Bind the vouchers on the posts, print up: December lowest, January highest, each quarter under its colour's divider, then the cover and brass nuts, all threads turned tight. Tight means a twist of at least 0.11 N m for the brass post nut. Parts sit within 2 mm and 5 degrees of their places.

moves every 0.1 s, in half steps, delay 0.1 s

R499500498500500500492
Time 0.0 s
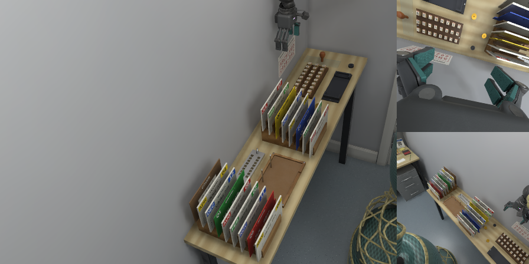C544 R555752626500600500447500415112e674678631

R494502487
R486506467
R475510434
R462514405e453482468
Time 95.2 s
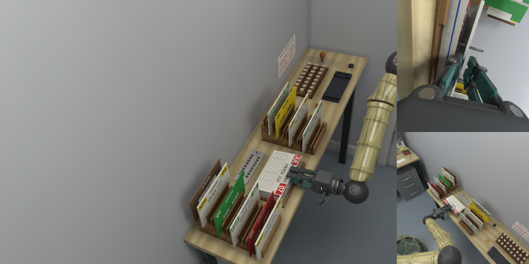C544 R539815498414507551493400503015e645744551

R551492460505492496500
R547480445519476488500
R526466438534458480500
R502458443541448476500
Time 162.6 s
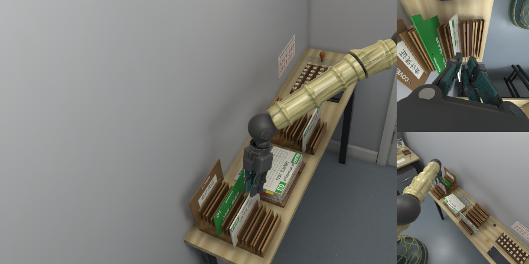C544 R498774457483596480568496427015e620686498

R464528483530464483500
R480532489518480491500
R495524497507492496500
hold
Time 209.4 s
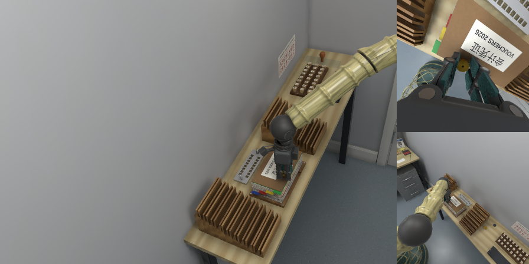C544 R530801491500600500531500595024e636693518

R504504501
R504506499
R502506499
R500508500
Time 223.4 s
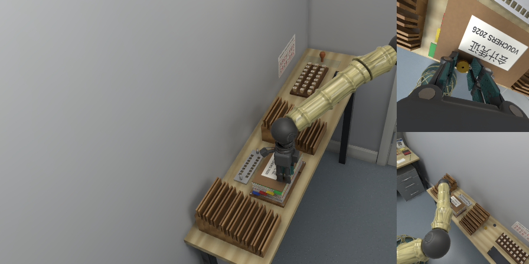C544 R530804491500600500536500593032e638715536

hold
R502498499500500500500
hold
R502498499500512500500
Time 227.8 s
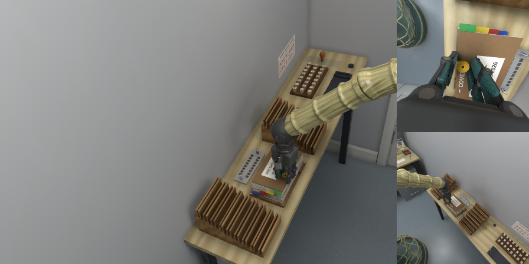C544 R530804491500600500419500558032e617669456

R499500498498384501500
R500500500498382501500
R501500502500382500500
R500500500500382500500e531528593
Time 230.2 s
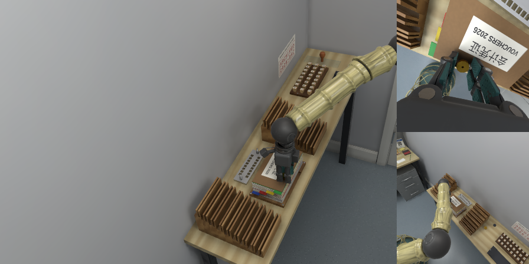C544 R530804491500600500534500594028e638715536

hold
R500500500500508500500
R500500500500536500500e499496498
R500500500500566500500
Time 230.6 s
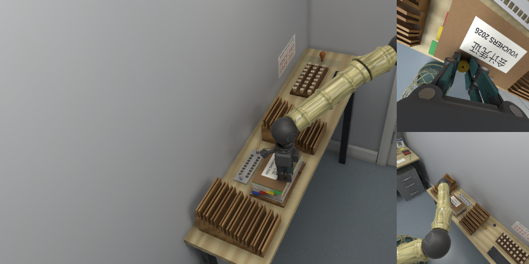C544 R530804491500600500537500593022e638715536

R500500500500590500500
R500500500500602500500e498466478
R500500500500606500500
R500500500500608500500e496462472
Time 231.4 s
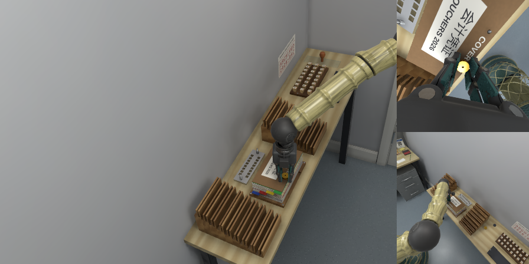C544 R530804491500600499595500470022e636701526

R502502499501612498500e488454451
R502502499501612498500
R502502501499614498500
R502502501501616498500e482450437
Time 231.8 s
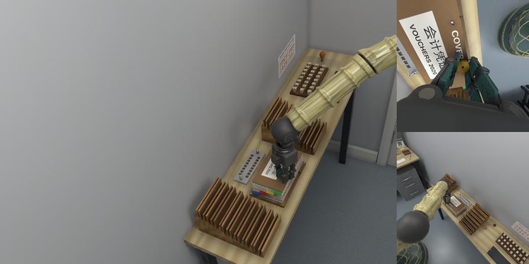C544 R530804491500600499540499408022e635691515

R502502499501618498500
R502502501501618498500e478454425
R502502501501618498500
R502502501501618498500
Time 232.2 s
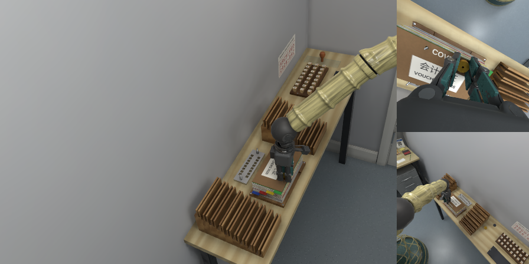C544 R530804491500600499454499411022e631680501

R502502501501618498500e470464411
R502502501501618498500
R502502501501618498500e466474404
R502502501503618497500
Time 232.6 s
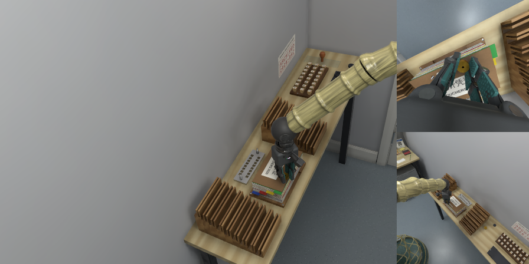C544 R530804491499600498402499480022e626673482

R502502501503618497500e463488400
R502502501501618498500
R502502501501612498500
R502502501501596498500
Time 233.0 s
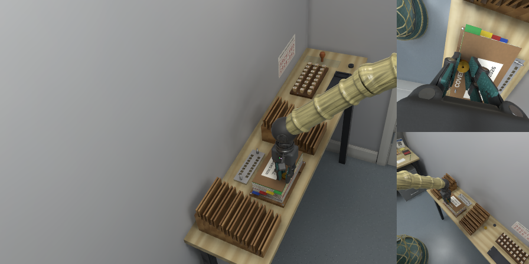C544 R530804491499600499422500563022e619669462

R502502501501570498500e473506441
R503502503501536498500
hold
hold
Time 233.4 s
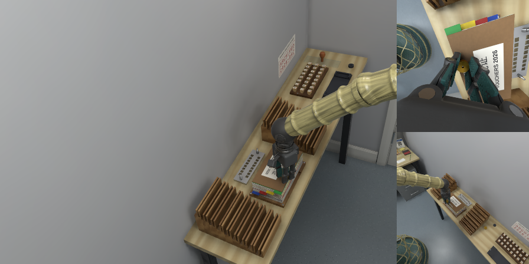C544 R530804491499600499456500590022e614670450

R502502501501498498512
hold
R501500502
R499500498
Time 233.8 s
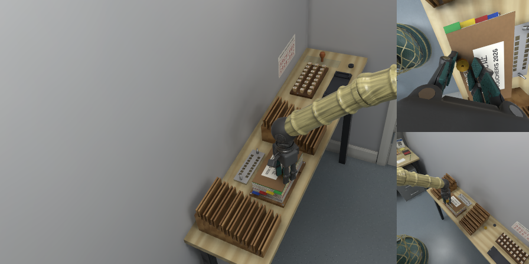C544 R531804491500600500456500590034e614670449

R499498496
R500476500500496500500
R503444510500490500500
R512422534501466502500
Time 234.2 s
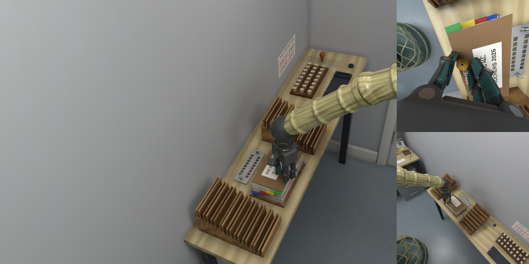C544 R530801492500600500453500589034e615669449

R523418564504438505500e575466572
R531434593506416507500e585474609
R535456606506402507500e588490631
R535474608506396505500e589508641
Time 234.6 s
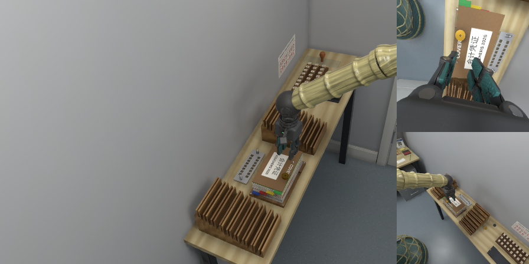C544 R536785507496600502416495555034e629663462

R535482606508396506500e589520641
R537486606506398507500e590532638
R537488606506400507500e589546637
R534494605508400506500e588558631
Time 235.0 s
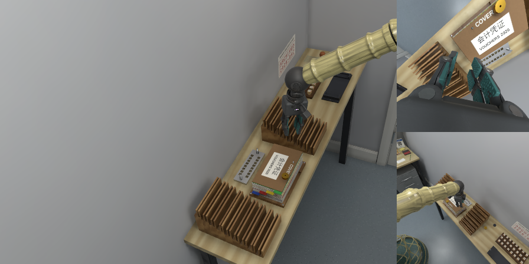C544 R543781531490599501403490480034e649667494

R531496601508402506500e581568620
R530496597508404506503
R532498595506406507500
R531500593506408507500
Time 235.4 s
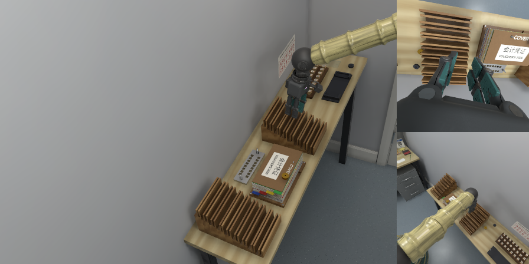C544 R550780554485599497442489419036e666681520

R529504592508410506500
R528508590508410506500e532578566
R526514584507412504500e525588566
R524522583506414505500e514584556
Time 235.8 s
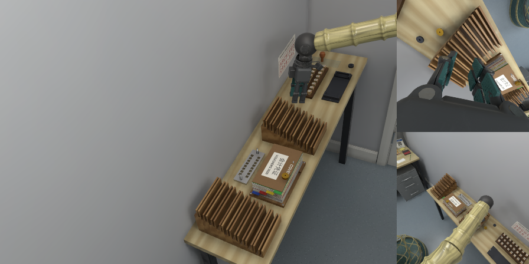C544 R557781574485598491507492401037e676698537

R521536579506414507500e500574544
R514562571508412506500e488572537
R510588562508416506500
R499604540506434505500
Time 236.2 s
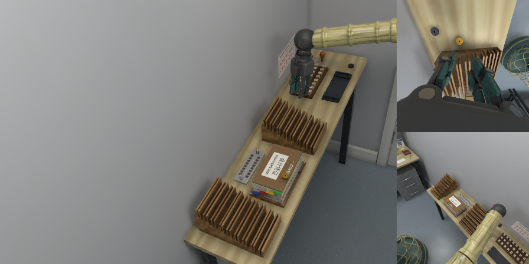C544 R561792591489598486567497425037e676716548

R493604519505456503500
R492578502502476501500
R494546495502488501500
R497518497
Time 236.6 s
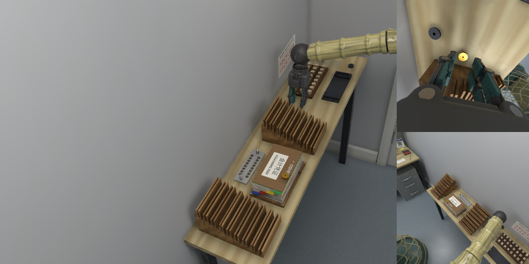C544 R560812595491598485585499448037e671727552

R497504497
R497498497500500500500
hold
R500500500502500499500
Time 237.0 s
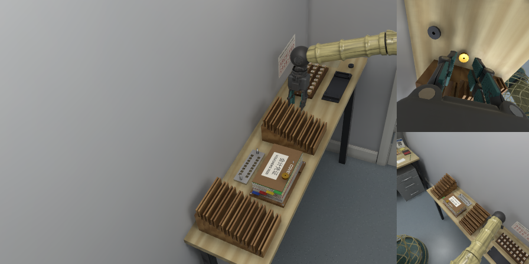C544 R560814595491599485586500449037e670728552

R505510503511500495500
R507522504518500489500e490492495
R505538503516500489500
R502550501508500493500
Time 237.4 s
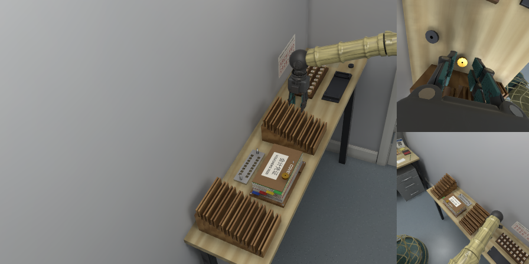C544 R561817596496600494586500449037e669727552

R500546500
R499530498502500499500
R499512498
R499500498
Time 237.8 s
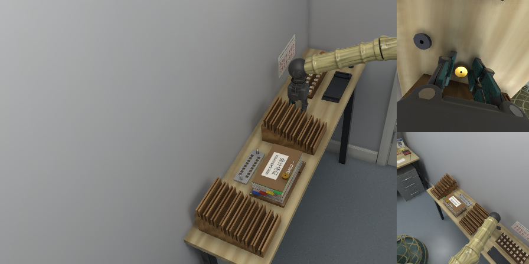C544 R561826596498600496586500449037e666729552

hold
hold
R499498498500500500490
R499498498500500500490
R499498498500500500476
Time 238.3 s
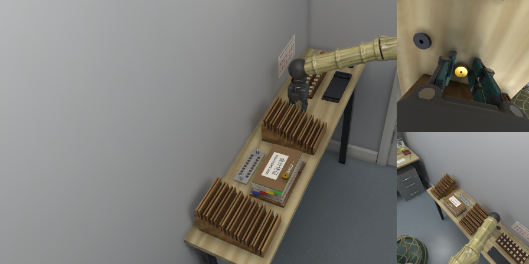C544 R561826596498600496586500449034e666729552

hold
hold
hold
R500494500
R500476500
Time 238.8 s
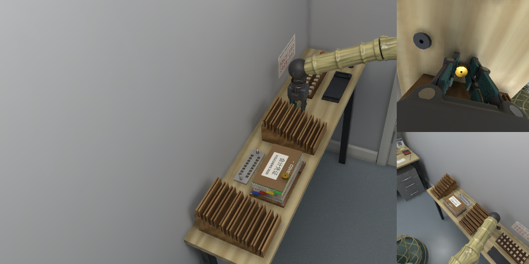C544 R561826596498600496586500449024e666729552

R502450499
R504418499500494500500
R507392496500486500500e524466491
R509378489500476500500e528464490
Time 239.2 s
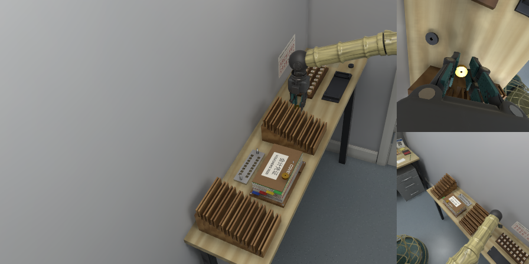C544 R562813596498600496588500452024e668724551

R509380474499464498500e525462486
R497394445499450498500e516464485
R482416416501442498500
R471448394499436498500
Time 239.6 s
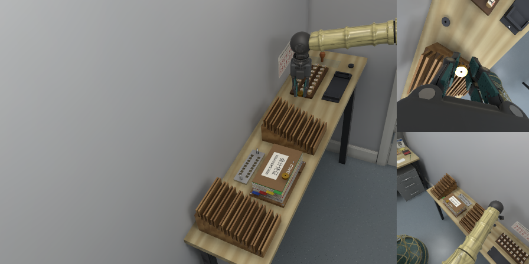C544 R562788588499600496598500481024e674716548

R464476381499434498500
R461494378498434501500e483490492
R460504376498436501500e477496494
R460510376498436501500e469496492
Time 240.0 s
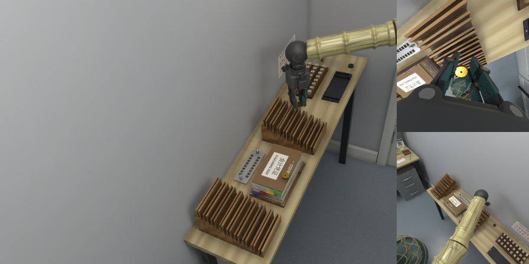C544 R555783563501600497596500529024e672711545

R458512377498438499500e462496490
R458514377498438499500e457498489
R460520376498438501500e453498489
R461528380498440501500e449502488
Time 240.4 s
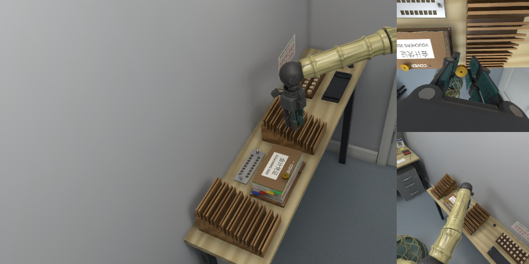C544 R546786536504600497571499570024e664710542

R461536386498442501500e442506488
R466548404498452501500e445514491
R475556426498464501500
R488550458498478501500
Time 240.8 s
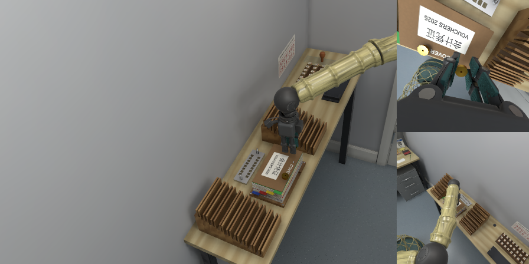C544 R539795513504600499539499592024e652710539

R494536481498490501500
R498518492
hold
hold
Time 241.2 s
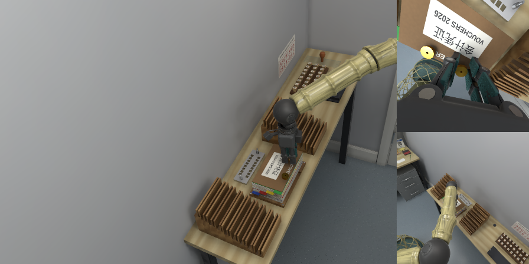C544 R537801509504600498532500595024e648713539

hold
R501500502
hold
hold
R500500500
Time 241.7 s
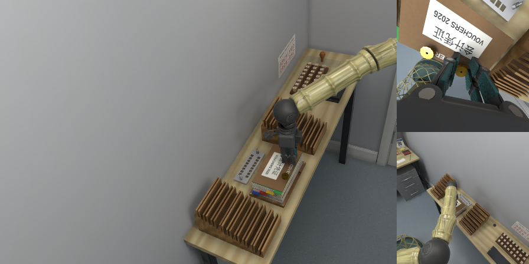C544 R537801510504600498532500595024e648713539

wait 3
R502502499
R504504499
R504506499
R501508498
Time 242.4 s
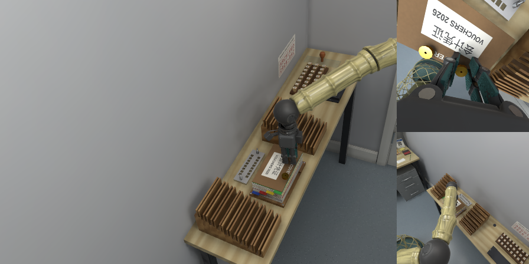C544 R538802510504600498532501595024e648713539

R499510498
R499508498
R500506500
hold
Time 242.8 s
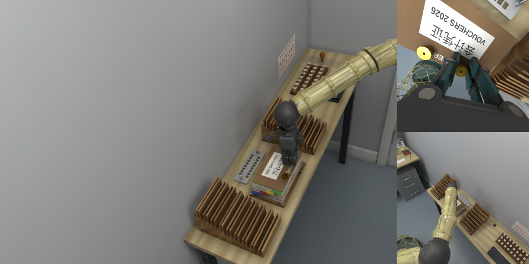C544 R538804509504600498532500595024e648714540

hold
R504500505501542502500e505492496
R505500509501586502500
R509500510502604499500e511470487
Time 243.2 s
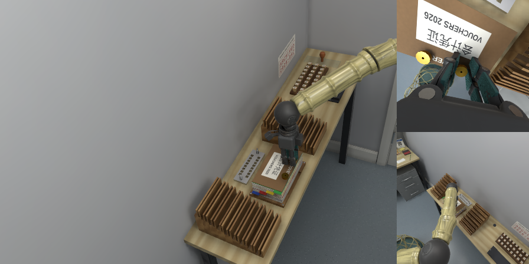C544 R538804510503600497552501586024e648713539

R511500509502604499500e510468485
R512500507502604499500e511464482
R512500507501606498500
R514500504499604498500
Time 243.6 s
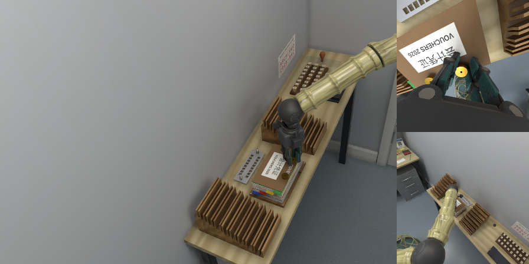C544 R540804511500600496597501524024e651706536

R515500502501604498500e505452467
R515500500501604498500e502450464
R514500498501606498500e498448457
R513500496501606498500e491444448
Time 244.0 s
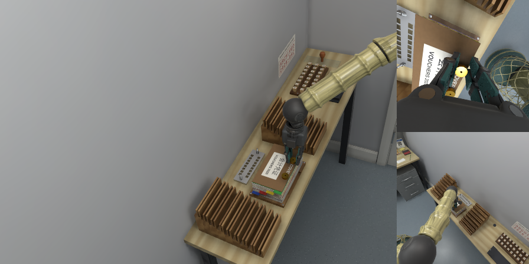C544 R542804511497600496586501449024e652697530

R513500494499604498500
R512500492499604496500
R510500491499606496500
R507500490501606496500e467446420
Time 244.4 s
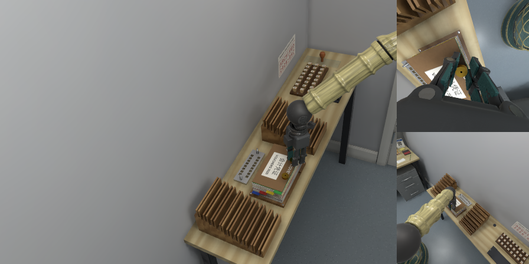C544 R543804509495600498525500403024e650684518

R505498490501606496500
R504500491499606496500
R502500491499606498500
R500500492499606498500e452466408
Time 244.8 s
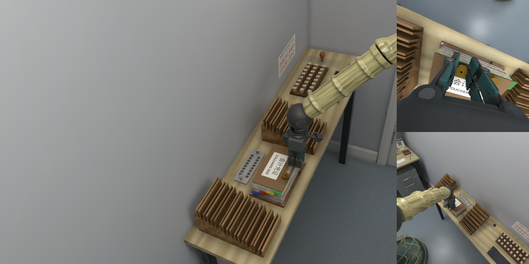C544 R543804507496600501448499414024e642674500

R498500494499606498500e451476408
R496500495499606498500
R495500497501606498500e447490409
R494498500501606498500
